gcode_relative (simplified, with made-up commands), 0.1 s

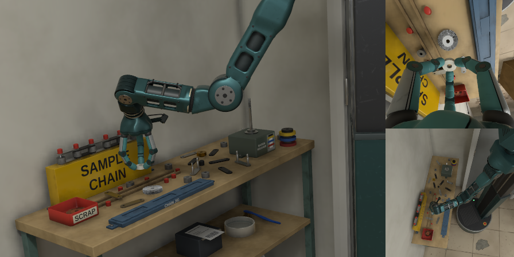R 532 -23 95, 0 0 -100, -20 98 0, 24, tips 0 -21 152, 17 10 151, -17 10 152. Base. Camera -13 1513 571, 23 -94 -23, -97 -22 -8

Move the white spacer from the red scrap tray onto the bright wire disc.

G91 G1 X-5.6 Y-6.3 Z-9.3 A0.1 B0.0 C-1.0 S9.0
